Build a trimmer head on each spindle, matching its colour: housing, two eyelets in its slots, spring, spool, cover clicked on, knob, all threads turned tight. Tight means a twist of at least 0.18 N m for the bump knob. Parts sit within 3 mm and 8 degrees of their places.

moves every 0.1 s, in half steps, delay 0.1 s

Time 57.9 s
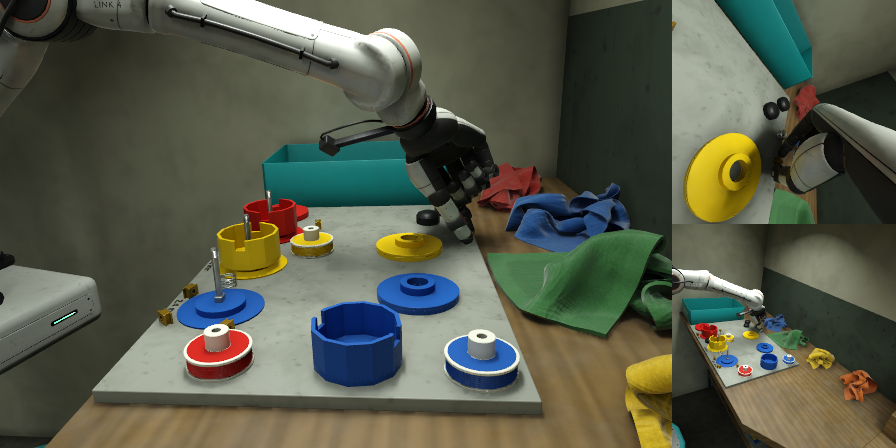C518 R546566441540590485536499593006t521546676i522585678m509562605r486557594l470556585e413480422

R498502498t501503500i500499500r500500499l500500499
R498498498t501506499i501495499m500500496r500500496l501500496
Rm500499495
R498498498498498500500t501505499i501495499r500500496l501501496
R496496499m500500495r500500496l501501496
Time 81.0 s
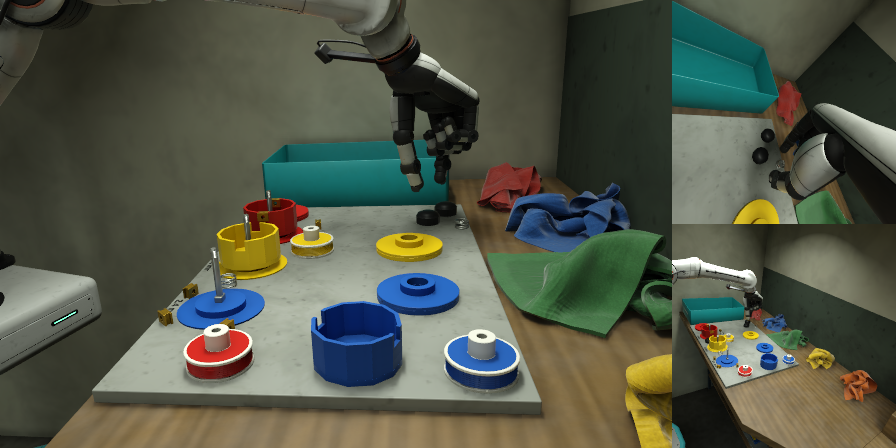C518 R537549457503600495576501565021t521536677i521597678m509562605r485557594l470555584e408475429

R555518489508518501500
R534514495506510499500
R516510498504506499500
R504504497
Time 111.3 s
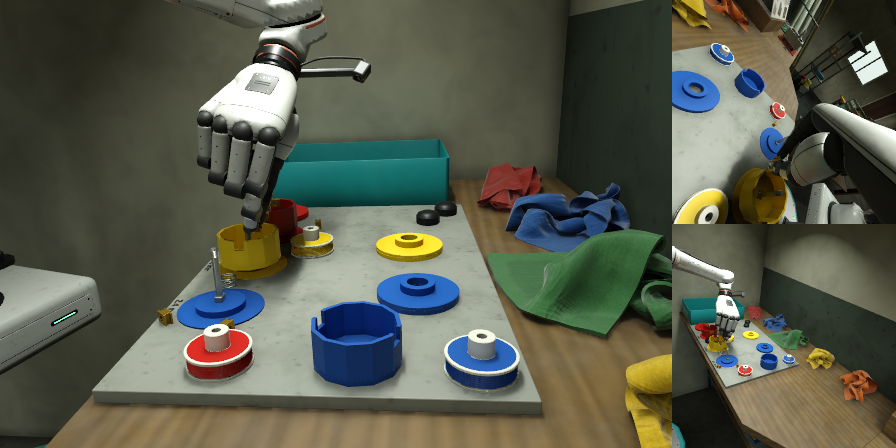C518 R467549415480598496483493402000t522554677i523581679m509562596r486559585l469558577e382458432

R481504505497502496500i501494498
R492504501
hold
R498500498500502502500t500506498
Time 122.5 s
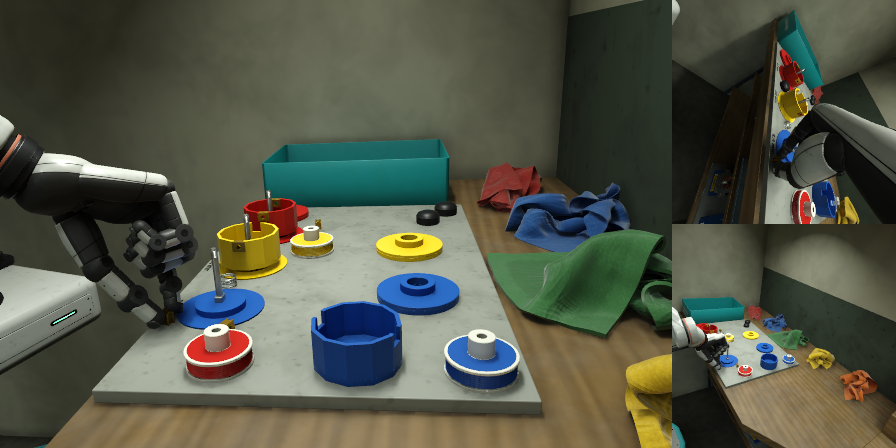C518 R446565385539590483552494585000t521553677i523581679m509562605r486557593l470556584e346451425

R500500498t501506498i501494498m500500495r500500496l501500496
Rr500500496
Rm500500495r500500496l501501496
Rm500500496r500500496l501501496
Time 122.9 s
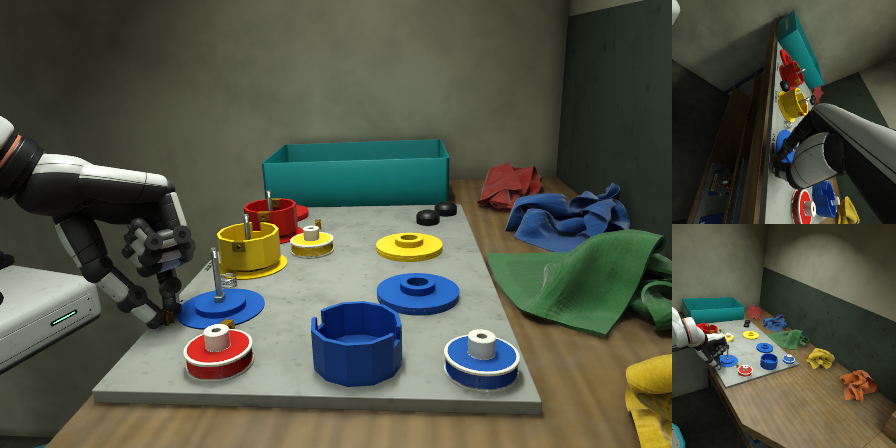C518 R446566385539590483552494585000t521553677i523580678m509562601r486557589l470556581e346451425

R500496500m500500496r500501496
R500486500m500500496r500501496l500501497
R501472504m500500496r499501496l500501497
R504458514500498502500m500500496r499501497
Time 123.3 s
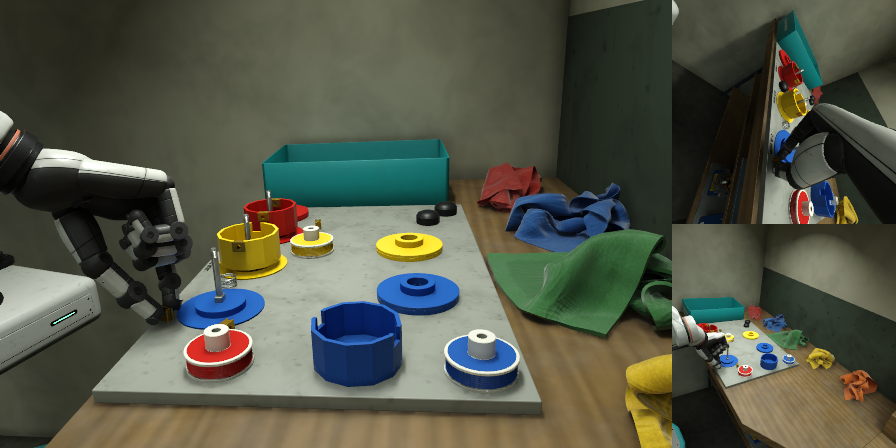C518 R446564385539590483552494585000t521552677i523579678m509562596r486558584l470557576e346451426

R510446527503494504500m500501497r499502498l500501498
R519444544505488505500
R525450555505484507500
R528456562505484509500
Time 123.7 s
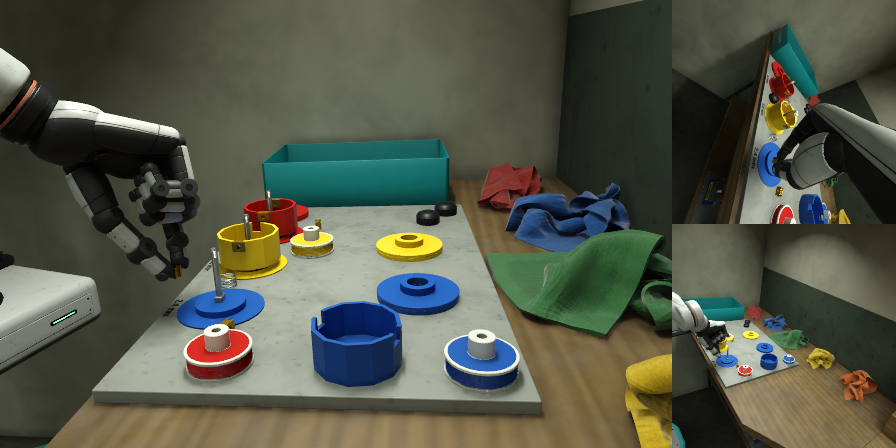C518 R449553392537592487547494588000t521552677i523579678m509563592r486560582l469559574e342451429

R528462566505482509500
R529468568507482509500
R531474570507482509500
R531480572507482509500
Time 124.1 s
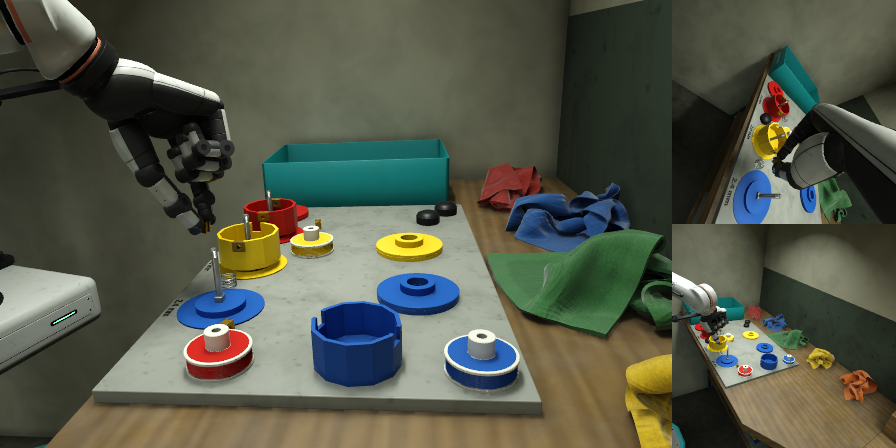C518 R455545408531595494536494593000t521552677i523579678m509563592r486560582l469559574e343451427

R531484572507480509500
R532490574505480509500
R531500572505482509500
R530514566505484509500
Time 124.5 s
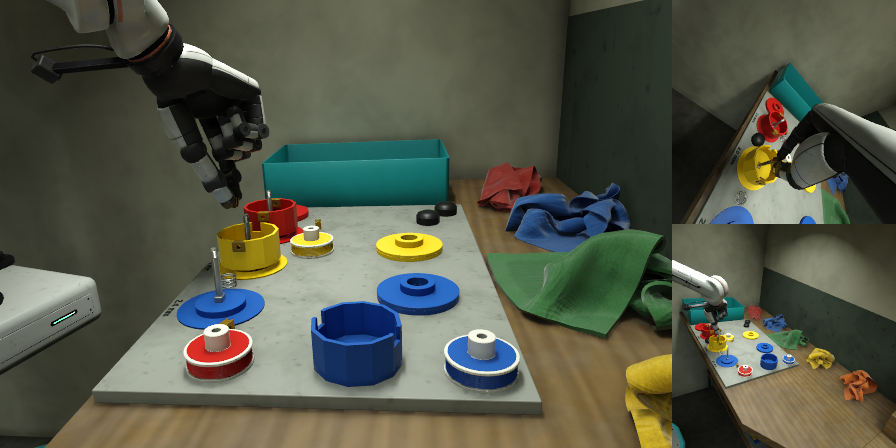C518 R462542425524597501522494597000t521552677i523579678m509563592r486560582l469559574e350451423

R525524555505486507500
R513528534505490503500
R504526516
R501518504
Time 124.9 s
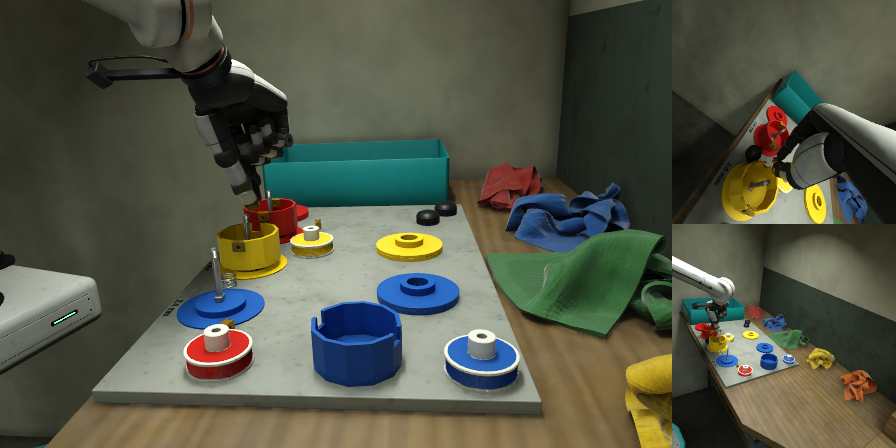C518 R467547435518598505514493599000t521552677i523579678m509563592r486560582l469559574e361452421

R500508500502500500500
hold
hold
hold
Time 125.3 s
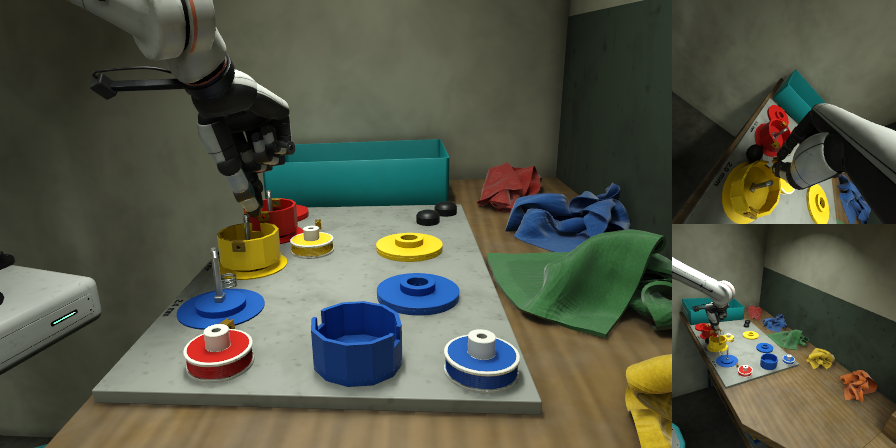C518 R467549435518598506514492599000t521552677i523579678m509563592r486560582l469559574e362452421

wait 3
R498502500494498499500
R498504500490496500500
R498504500492496501500
R498506500
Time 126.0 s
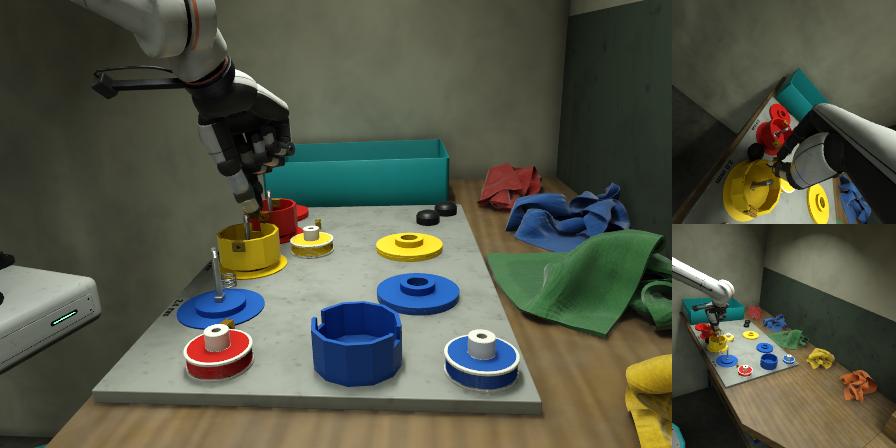C518 R467550435518598502512496599000t521552677i523579678m509563592r486560582l469559574e362452421

R498508500
R498508498
R498506498
hold
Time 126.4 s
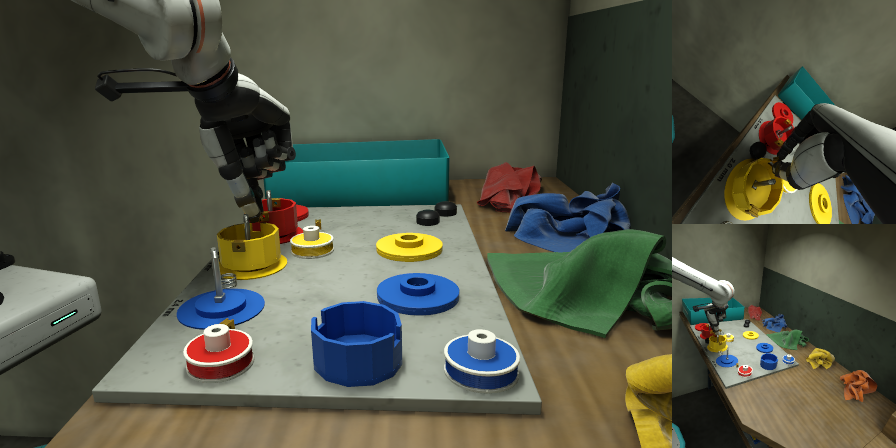C518 R467552435518598501511497599000t521552677i523579678m509563592r486560582l469559574e363452421

R500500500
hold
R500500498500500498500
R500500498499500494500
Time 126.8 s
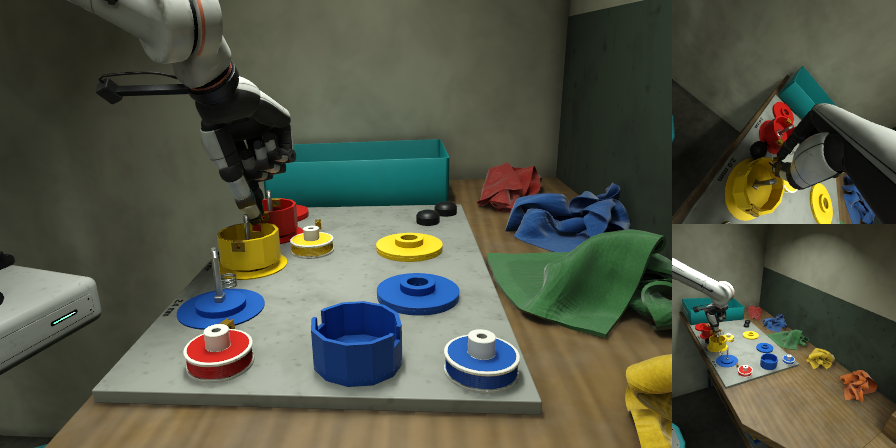C518 R467552435518598501511497599000t521552677i523579678m509563592r486560582l469559574e363452421

R496502499498502486500
R490502500496502476500
R486504500496500472500
R486504502496498472500
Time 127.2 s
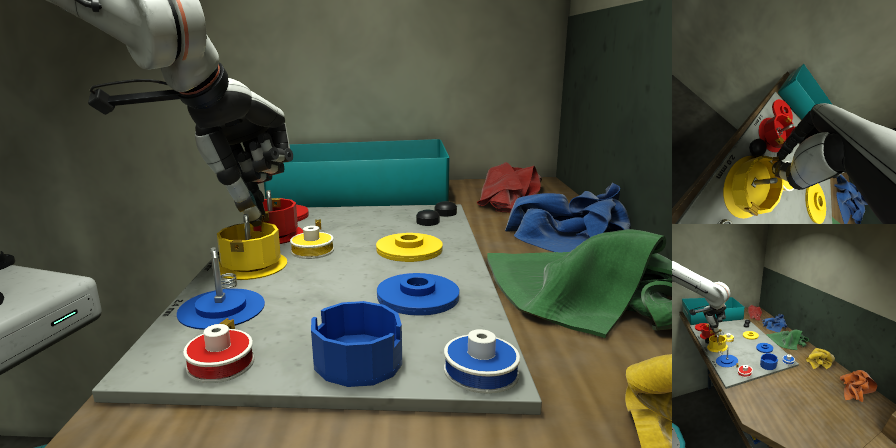C518 R467553435527596499512498599000t521553677i523579678m509563592r486560582l469559574e357451422

R490504500497500480500
R492502499500500488500
hold
hold
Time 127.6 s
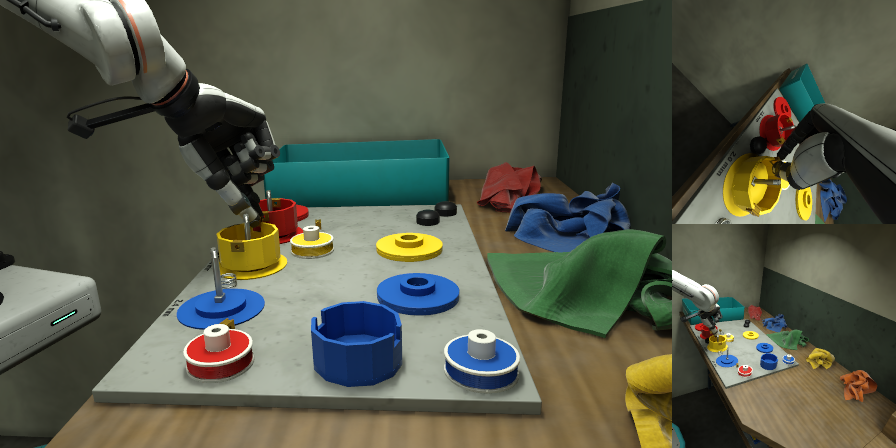C518 R466554435542591497511498599000t521553677i523579678m509563592r486560582l469559574e349451424

R498498500
hold
hold
hold
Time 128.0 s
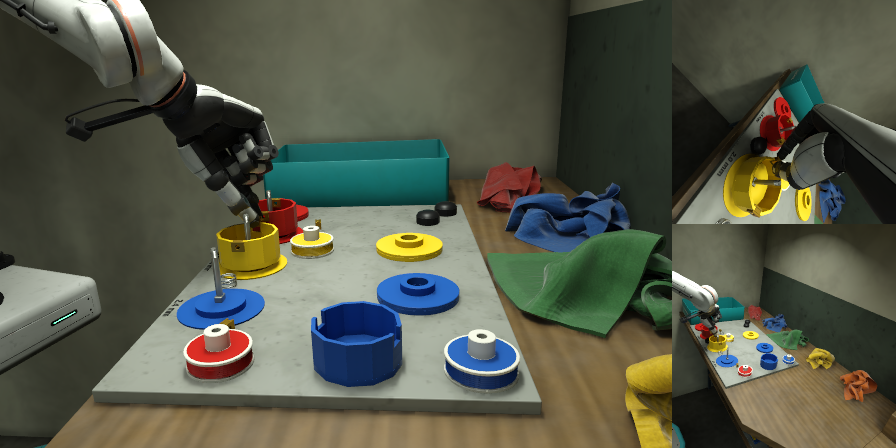C518 R465554435542591497511498599000t521553677i523579678m509563592r486560582l469559574e349451424

R500502500
R500504500
R498506498
R498508498
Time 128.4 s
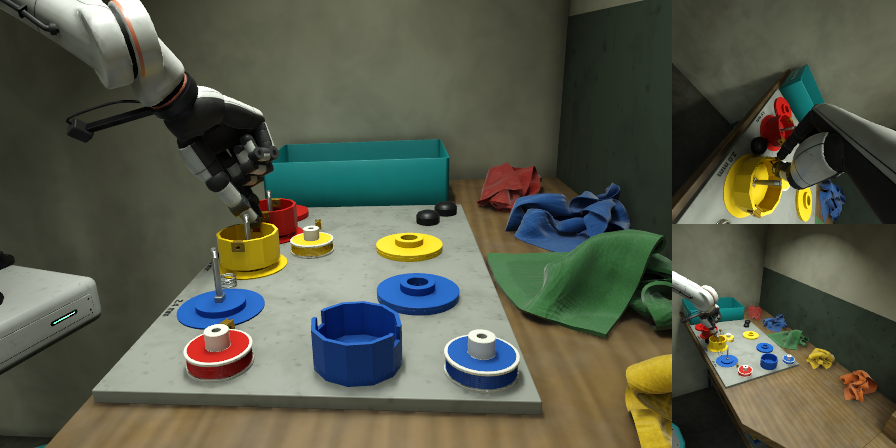C518 R466554436542591497511498599000t521552677i523579678m509563592r486560582l469559574e349451424

hold
R498504500
R498502500
hold
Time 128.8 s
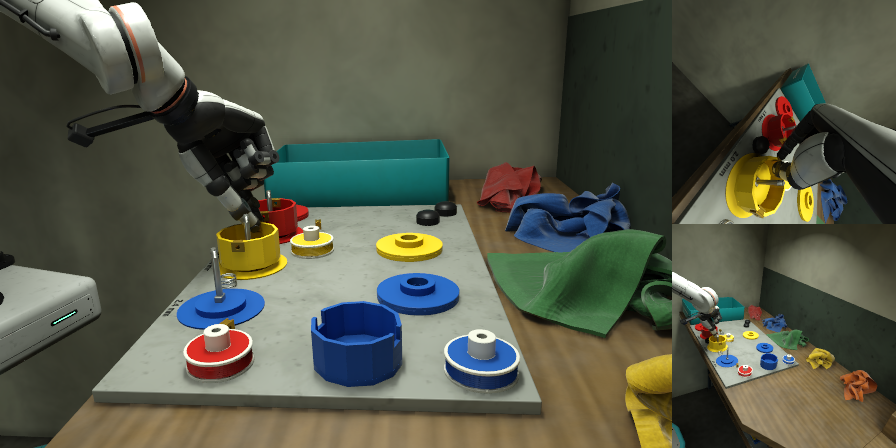C518 R465556435542591497511498599000t521552677i523579678m509563592r486560582l469559574e350451424

R500500498
hold
hold
hold
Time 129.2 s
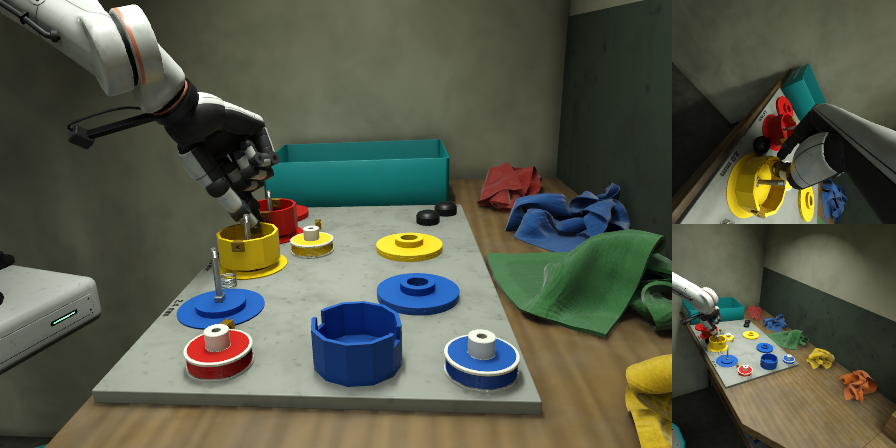C518 R466556435542591497511498599000t521553677i523579678m509563592r486560582l469559574e350451424

Rt501503499i500498499
R498498500500498500500t501500500i500499500
Rt500499500i500501500
Rt500498500i500502500
Rt500498500i500503500
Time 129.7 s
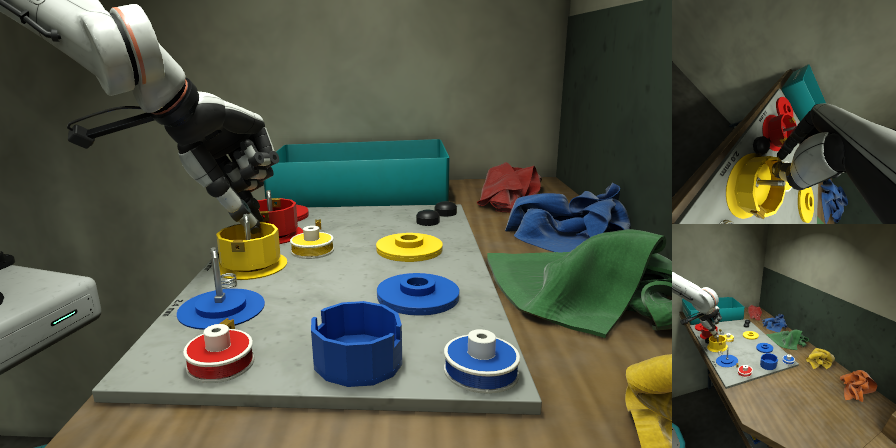C518 R466556436542591498510498599000t521551677i523580678m509563592r486560582l469559574e350451424

Rt500497500i500503500
Rt500497500i499504500m500500502r500499502l500499502
Rt500497500
R500496498
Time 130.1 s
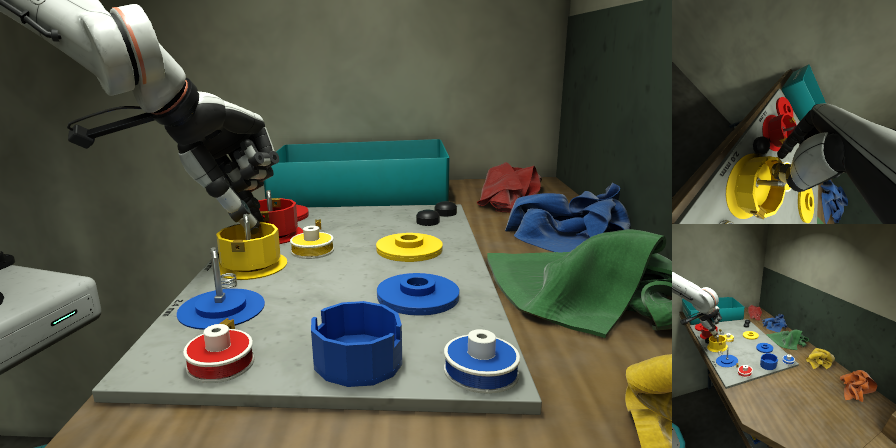C518 R465556436542591498510498599002t521549677i523583678m509563593r486559582l469558574e350451424

R500486498t500497500
R499470496t499495500i500503500m500499502r500500501l501500501
R501448492t499491500i499508500m500500503r500498504l501500502
R507436483500502502500t499485500i499513500m500500503r500497505l500500504
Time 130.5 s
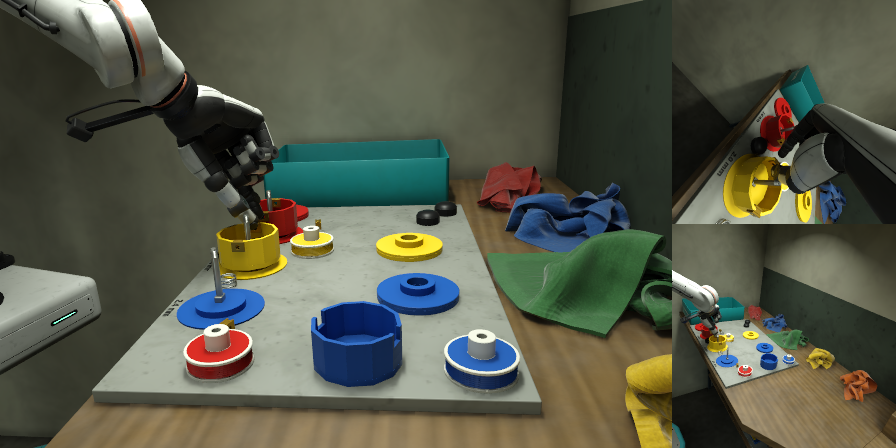C518 R466553435542591498510498599006t522547676i522585678m509563595r486559584l469558576e348451424

R523444454501508508500t500483500i499517500m500500503r500498505l500500504
R540460421502512514500t500483500i499518500m500500503
R548480404503514518500t501484500i500517500m500500503r500500503l500500502
R550492401501514518500t500484500i500517500m499499506l500500502
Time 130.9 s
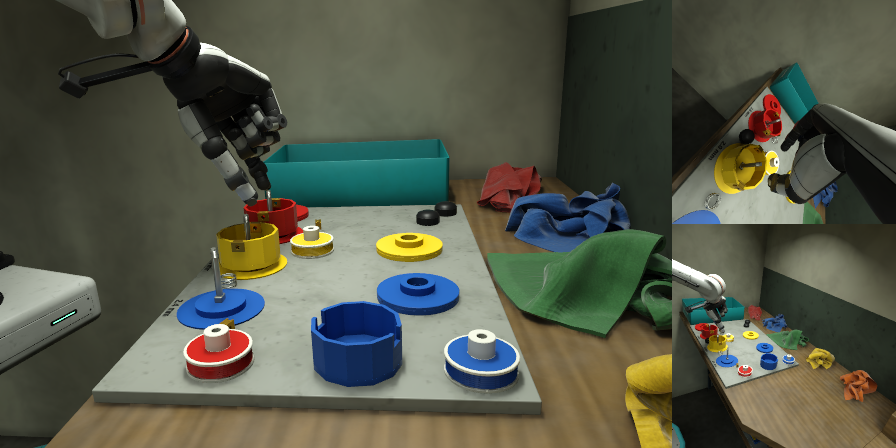C518 R470541426537593497515497599034t521528677i521604678m509563599r486556590l469557580e352451423

R551500399500516516500t500484500i500516500r500501502
R550504401502516516500m500499504r500501502l501499501
R547508400502516516500r500501502l501499501
R548512402502514514500l501499501
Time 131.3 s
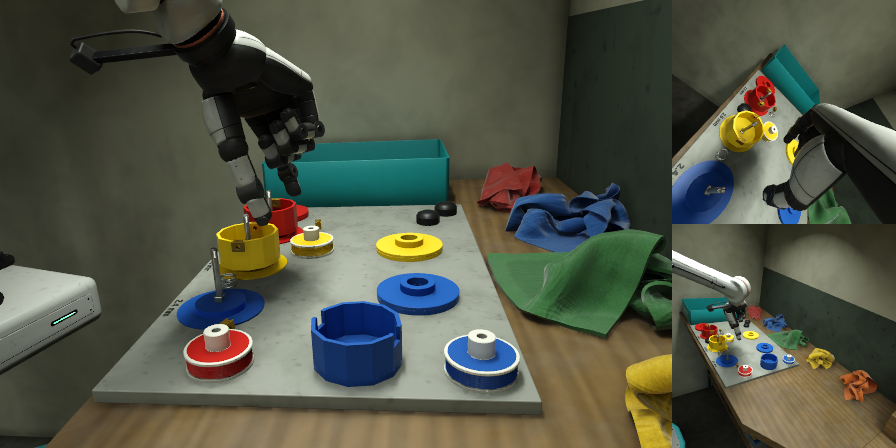C518 R480541404524597496526498596062t521509677i521624678m508562605r486557592l469557583e370454414

R548516402502514514500l501499501
R549518399502516514500l501499501
R548520402502516514500
R545522408504514514500
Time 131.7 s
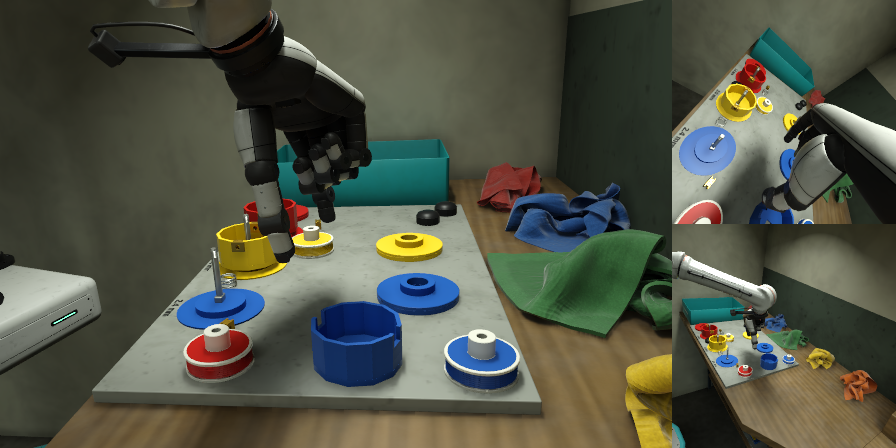C518 R491544382512599497537498593065t521507677i521625678m509562605r486557594l470556584e387463402

R540524417504512512500
R534524430501510508500
R523520452501506504500
R514516470500504502500
